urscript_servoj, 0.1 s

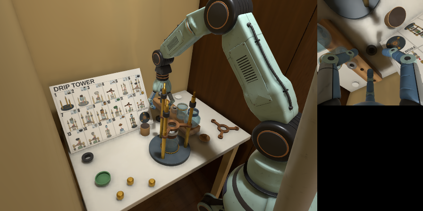R joints 14 26 98 3 47 -18, 468 -121 116, -3 0 -100, 100 4 -3, 65, tips 0 -41 146, 36 20 146, -35 21 146. Torso joints 217. Base. Camera 15 539 659, 48 -67 -56, -80 -60 4
servoj([0.2435, 0.4585, 1.7146, 0.0521, 0.8254, -0.3184])
rq_move(138)
set_thumb([0.000, -0.041, 0.146])
set_index([0.036, 0.020, 0.146])
set_middle([-0.035, 0.021, 0.146])
set_torso([0.217])
set_base([0.000, 0.000, 0.0000])

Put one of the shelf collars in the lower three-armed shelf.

servoj([0.2534, 0.5524, 1.7053, 0.0643, 0.7229, -0.6196])
rq_move(136)
set_thumb([0.000, -0.041, 0.147])
set_index([0.036, 0.021, 0.146])
set_middle([-0.036, 0.021, 0.146])
set_base([0.000, 0.000, -0.0001])
